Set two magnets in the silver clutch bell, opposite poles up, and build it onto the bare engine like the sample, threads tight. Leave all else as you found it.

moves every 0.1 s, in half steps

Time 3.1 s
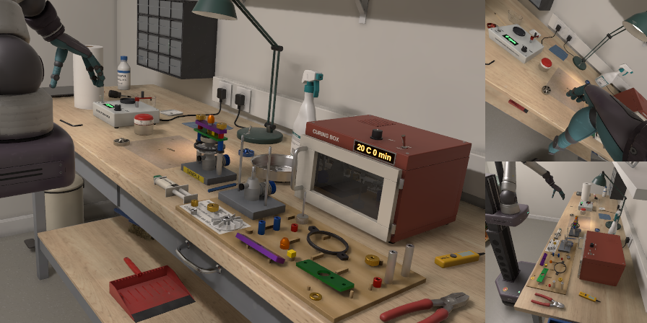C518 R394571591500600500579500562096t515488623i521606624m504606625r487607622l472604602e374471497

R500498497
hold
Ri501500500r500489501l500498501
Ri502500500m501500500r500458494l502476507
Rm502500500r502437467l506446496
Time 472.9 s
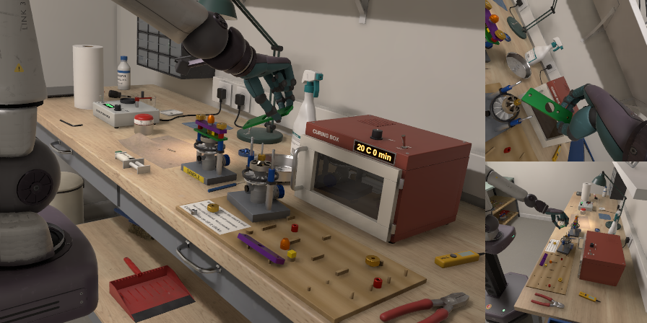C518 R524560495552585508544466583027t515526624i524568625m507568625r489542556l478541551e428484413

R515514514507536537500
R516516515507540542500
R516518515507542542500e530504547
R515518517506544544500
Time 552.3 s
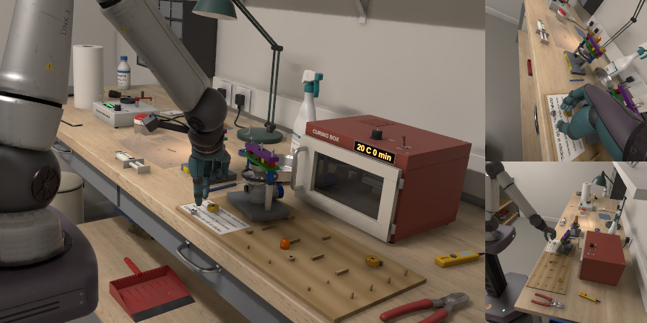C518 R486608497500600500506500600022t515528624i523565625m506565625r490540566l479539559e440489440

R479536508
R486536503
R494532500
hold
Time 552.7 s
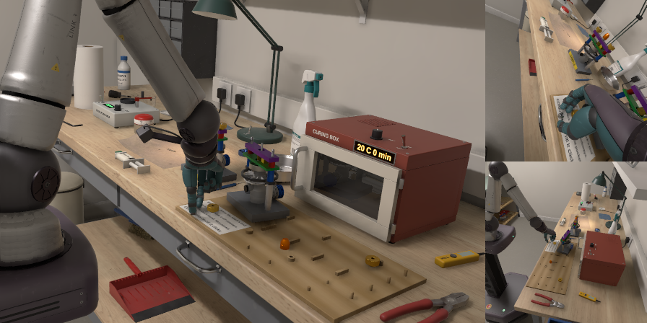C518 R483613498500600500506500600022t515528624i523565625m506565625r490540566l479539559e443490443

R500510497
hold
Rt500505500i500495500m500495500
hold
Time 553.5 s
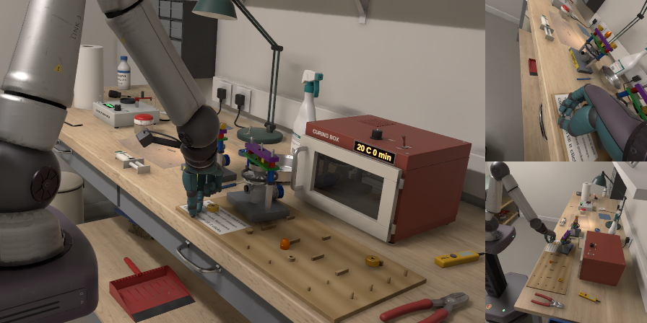C518 R483615498500600500506500600008t515535624i524558626m506557625r490540566l479539559e443491445

Rt500499500i500494500m500495500
Rt500504499i499498499m500499499
Rt501509497i499497498m500499498r500501498l500501498
Ri499499498r500500497l501500497
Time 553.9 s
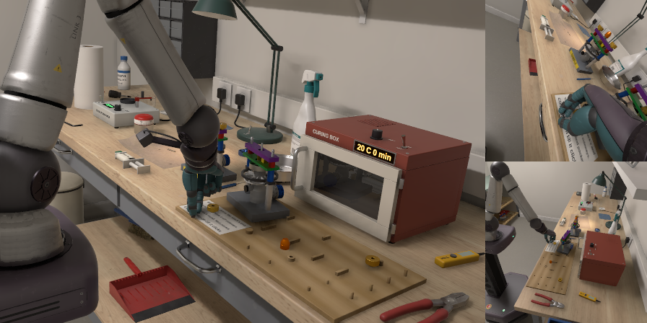C518 R483615498500600500506500600006t515534625i524555626m506555625r490540566l479539559e443491445

R499496499t501509498i499496499m500496499l501500497
R499484499r500500497l501501498
R499466499t501507498i499494498r500500497l500500498
R500440497l500500498
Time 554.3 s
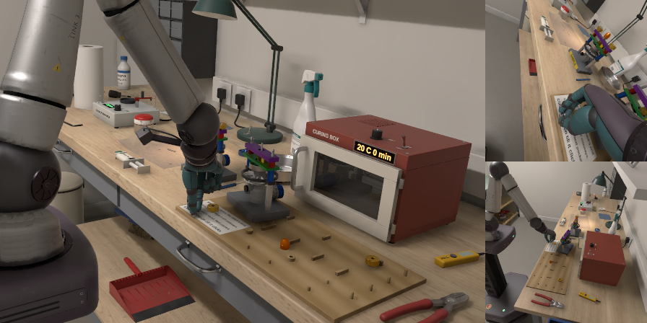C518 R483614498500600500506500600005t515536624i524556626m507555626r490540562l479540556e442490443

R500418497r500501497l500500498
R504388498
R513368501500504500500
R533368509500524500500r500501499l500501499
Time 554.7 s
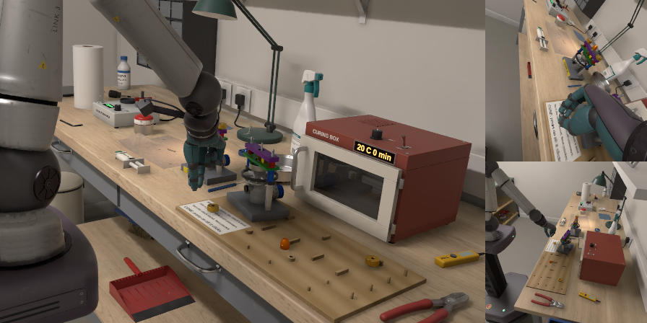C518 R484598498500600500506500600005t515536624i524556625m507555626r490541559l478540553e436486431

R556380517500546500500
R579404524500570500500
R592424531500584500500
R594444534500588500500e486504539
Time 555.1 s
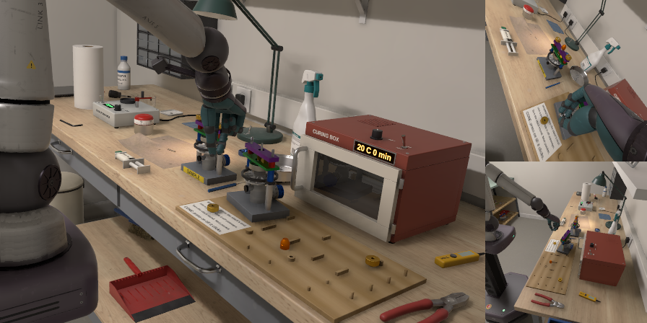C518 R494582502499600499536501593005t515536624i524556625m507555626r490542558l478541553e431485424

R592456534501586499500
R586466531501582499500
R576470527501576499500
R563476521501564499500
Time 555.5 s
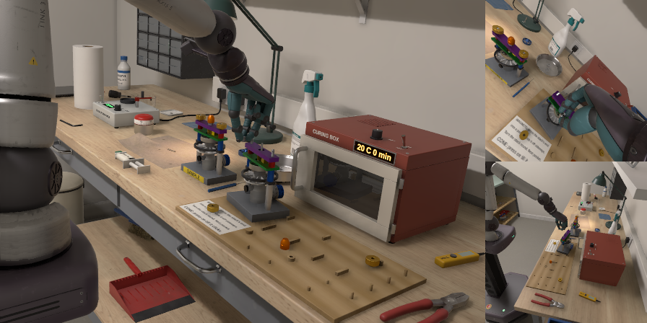C518 R508576507499600500573501568005t515536624i524556625m507555626r490542558l478541553e429486435

R550482517501550499500
R539492512
R530500509501516499500
R520504502
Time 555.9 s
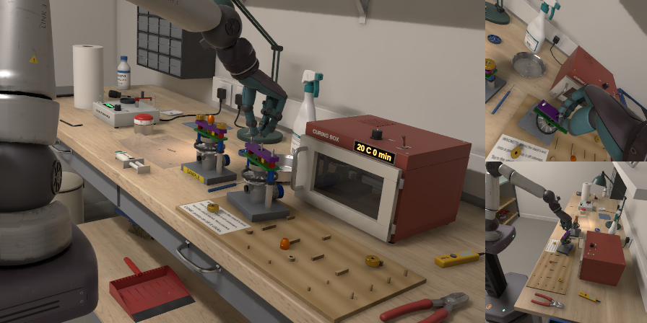C518 R515574510500600500586500551005t515536624i524556625m507555626r490542558l478541553e427490445

hold
hold
Rt502508498i499496499r500501499
hold
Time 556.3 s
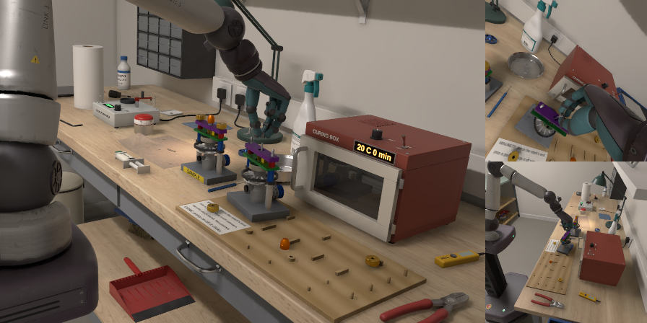C518 R517574510500600500586500550005t515536624i524556626m507555626r490542558l478541553e427490446

hold
hold
hold
hold
R500508497501500496500
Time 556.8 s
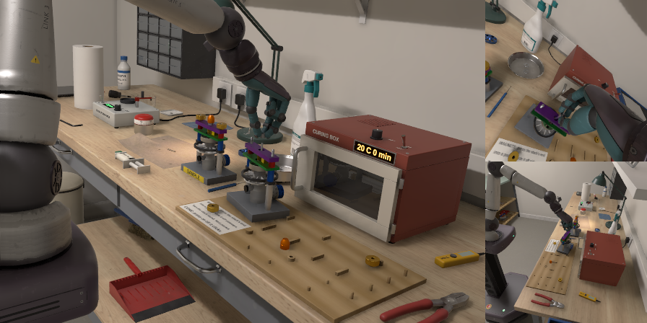C518 R517575510500600500586500550005t516536624i524556626m507555626r490542557l478541552e427490446

R501516496503500494500
R501516496503500494500
hold
hold
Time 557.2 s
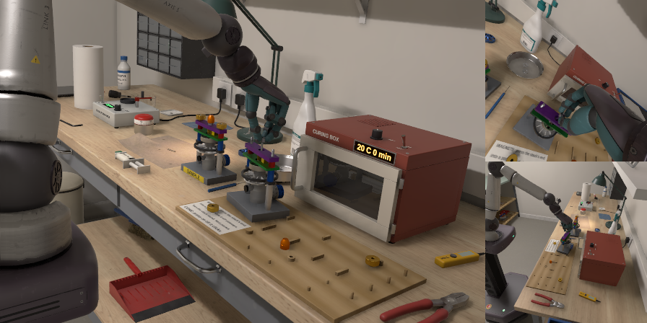C518 R517577510503600502586497550005t516536624i524556626m507555626r490542557l478541552e427490447

hold
R498498496
hold
R498498496
R498502496
R498506496
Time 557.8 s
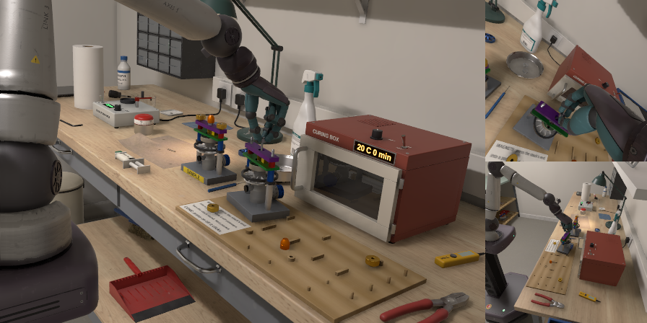C518 R517577510503600502586497550005t516536624i524556626m507555626r490542557l478541552e427490447

R498510496
R498510496
hold
hold
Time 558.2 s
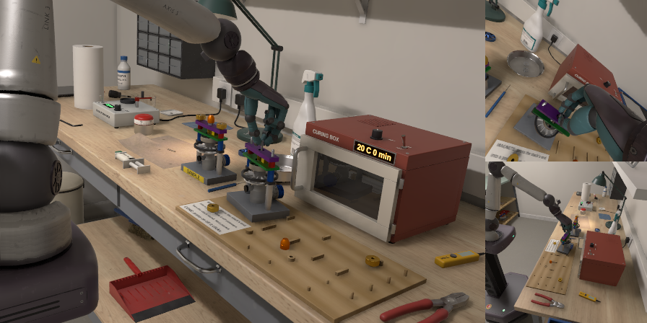C518 R517579510503600502586497550005t516536624i524556626m507555626r490542557l478541552e427490447

R501500496
hold
hold
R500498497
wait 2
R500506497
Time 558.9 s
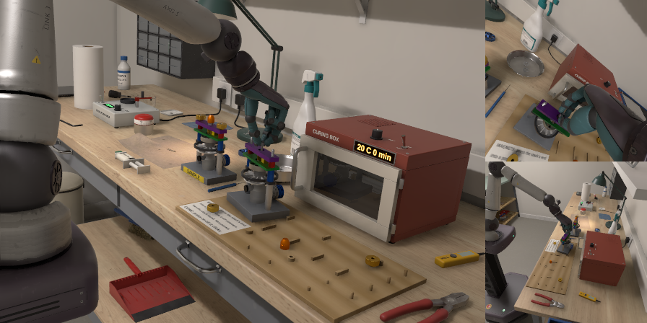C518 R517579510503600502586497550005t516536624i524556626m507555626r490542557l478541552e427491447

R500514497t500506499m500498499
R498514496t500502500i500499500m500499500
R498510496t500499500i500501500m500501500
Rt500497500i500504500m500503500
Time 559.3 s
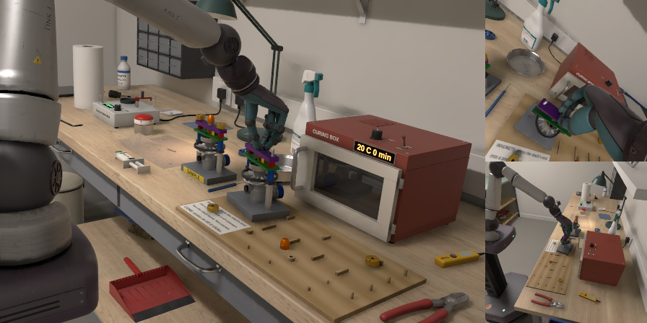C518 R517581510503600502586497550007t515534625i524557626m507556626r490542557l478541552e427491448

Rt500495500i500505500m500505500
R500498497t500492499i500509499m500510499r500498503l501499502
Rt500496499i500506499r500497504l501498503
Rm500505500r500499506l500499505
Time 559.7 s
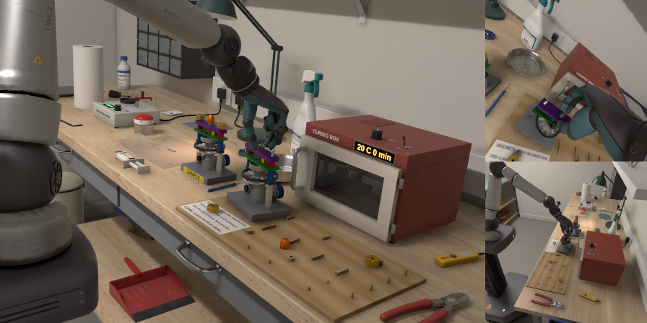C518 R517581510503600502586497550022t515528624i524565625m507565625r490540561l479539555e427491448

R500496497r500500505
R500480497l500500503
R498462496500498500500t500493500i500506500m500506500r500500502
R487448493500486500500l501500501
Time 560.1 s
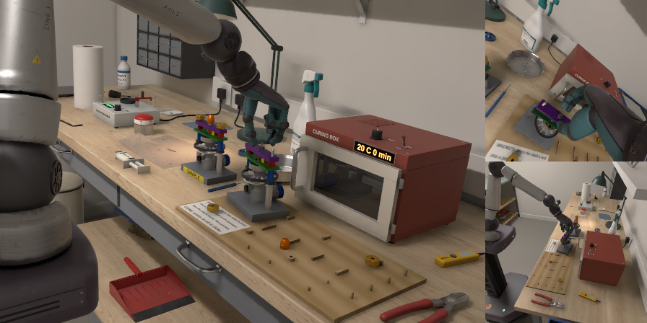C518 R517578510503600502586497551029t515525624i524569625m507569625r490540565l478539559e427490447

R476448488500468500500r500500501
R470458485499448501500l500500501
R467470483499430501500
R466480484497416500500
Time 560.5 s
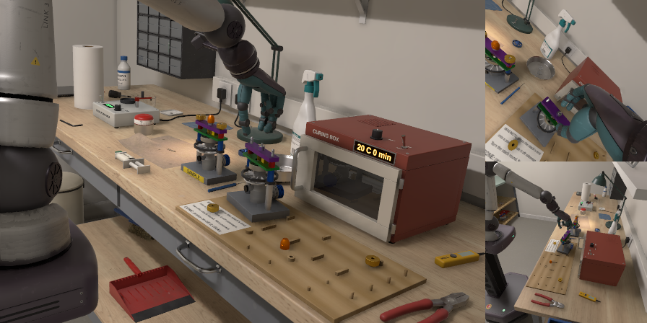C518 R512572508501600501568498573035t515522624i524572625m507572625r490540566l478539560e431487436

R463486484500406500500e533492459
R460492484500398500500
R457496484500390500500
R457504484500384500500
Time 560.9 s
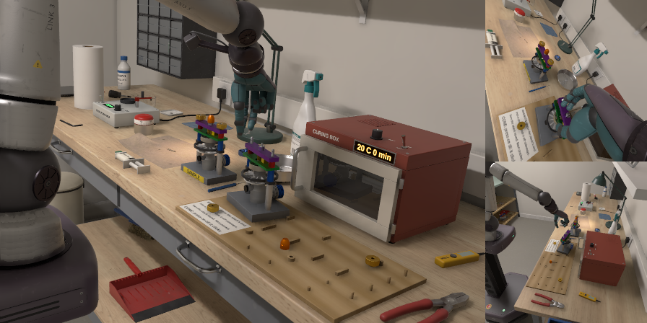C518 R506571506501600500520500598035t515522624i524572625m507572625r490540566l478539560e436486431

R457516484501382501500
R457538484500392503500
R460560484500408503500
R468594487500438503500
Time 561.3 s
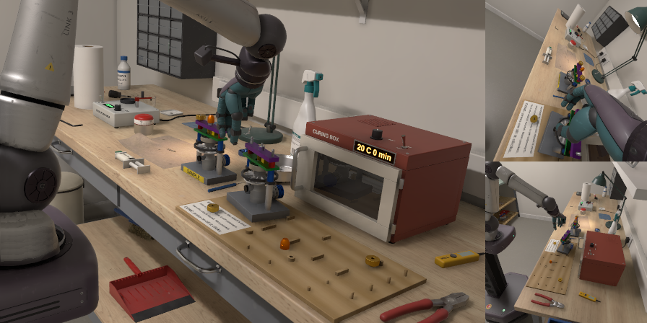C518 R499578504501600500464500593035t515522624i524572625m507572625r490540566l478539560e444488436

R480620489
R488632492e546530554
R494624495e543532551
R497600494
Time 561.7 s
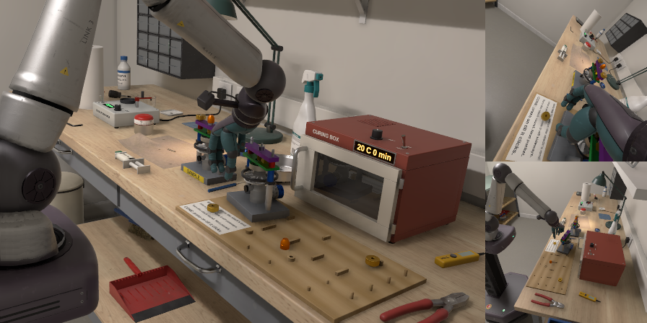C518 R497598503499600500455500589035t515522624i524572625m507572625r490540566l478539560e451493445

R498572496
R498542496
hold
hold
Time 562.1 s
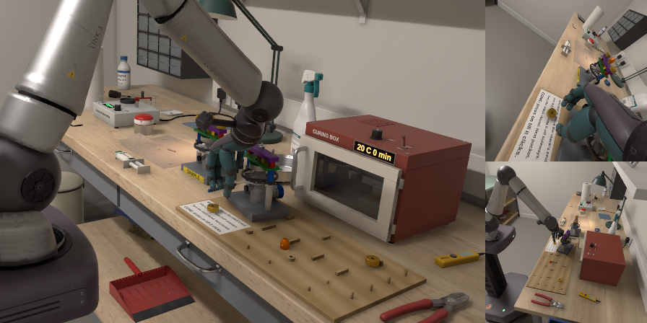C518 R497605503499600500455500589035t515522624i524572625m507572625r490540566l478539560e455495448

hold
hold
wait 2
R489512498
R479528496
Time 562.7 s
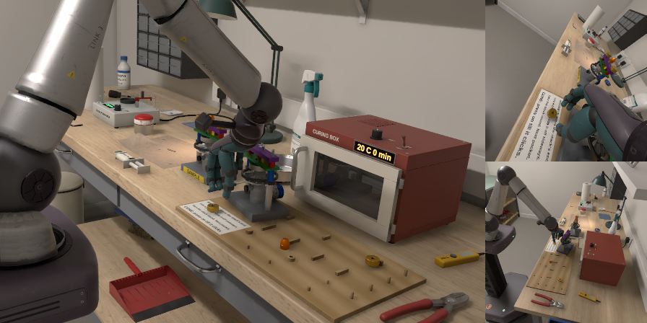C518 R496606503500600500455500589035t515522624i524572625m507572625r490540566l478539560e455495448

R476540497
R479542496
R486540498
R491534497
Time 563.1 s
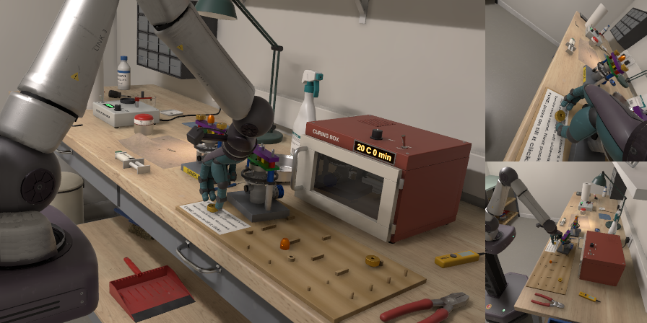C518 R493613503500600500455500589035t515522624i524572625m507572625r490540566l478539560e457497450

R496524496
hold
hold
Rt500504500i500496500m500495500
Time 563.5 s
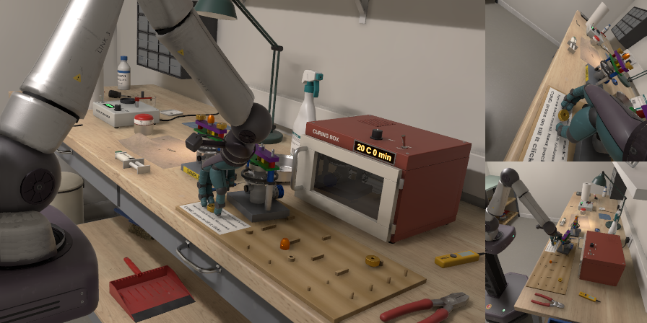C518 R493615503500600500455500589035t515522624i524572625m507572625r490540566l478539560e458498451

hold
Rt500504500i500496500m500495500
Rt500503500i499496500m500495500
Rt500503500i500496500m500495500
